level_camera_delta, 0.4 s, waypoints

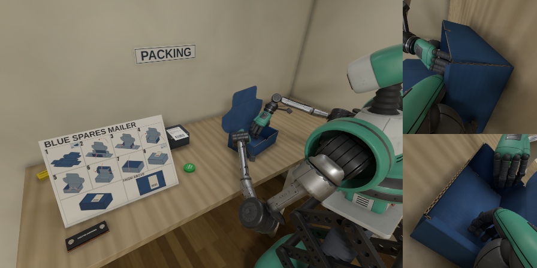R 362 635 1046, 1 99 10, -74 7 -67, 68, tips 15 5 124, 20 88 125, 4 87 125, -12 83 121, -28 85 109. L 203 622 913, -34 76 55, -79 8 -60, 3, tips 12 -35 121, 17 -53 125, 4 -53 125, -12 -53 122, -29 -54 109. Base. Camera 1456, 2 52 85, 100 -3 0

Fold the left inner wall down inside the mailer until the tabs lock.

R500513502502500497499t500500500i501501501m500498500r500500500l500500500 L494522502499499498497t505486496i503512495m500508497r500503499l502502499 B500500500
